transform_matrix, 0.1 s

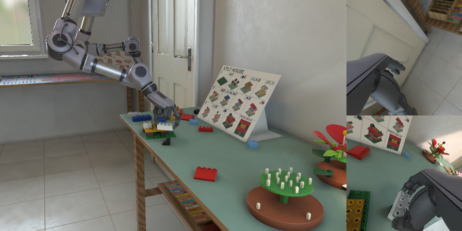R 330 -481 78, 0 0 -100, 91 -42 0, 57, tips 14 10 124, 24 82 125, 5 82 125, -12 43 56, -28 40 51. L 218 358 152, -47 26 -85, -88 -3 48, 96, tips 15 12 123, 26 -105 124, 5 -106 125, -16 -106 122, -39 -101 104. Base. Camera 203 -1639 428, 13 96 -26, 99 -13 0
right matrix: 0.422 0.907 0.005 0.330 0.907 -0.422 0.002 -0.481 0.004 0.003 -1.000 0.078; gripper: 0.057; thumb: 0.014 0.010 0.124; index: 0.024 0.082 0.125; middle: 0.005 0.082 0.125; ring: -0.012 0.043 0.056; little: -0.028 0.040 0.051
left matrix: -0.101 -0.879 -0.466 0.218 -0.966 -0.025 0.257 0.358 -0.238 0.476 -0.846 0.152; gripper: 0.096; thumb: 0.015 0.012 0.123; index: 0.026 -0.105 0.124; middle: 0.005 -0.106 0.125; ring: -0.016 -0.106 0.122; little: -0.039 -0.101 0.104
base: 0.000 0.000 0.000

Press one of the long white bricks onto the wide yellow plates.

right matrix: 0.275 0.961 0.004 0.318 0.961 -0.275 0.007 -0.464 0.008 0.003 -1.000 0.082; gripper: 0.042; thumb: 0.018 0.051 0.113; index: 0.022 0.061 0.122; middle: 0.005 0.060 0.119; ring: -0.012 0.044 0.055
left matrix: -0.101 -0.879 -0.466 0.218 -0.966 -0.025 0.257 0.358 -0.237 0.477 -0.847 0.152; little: -0.040 -0.102 0.103
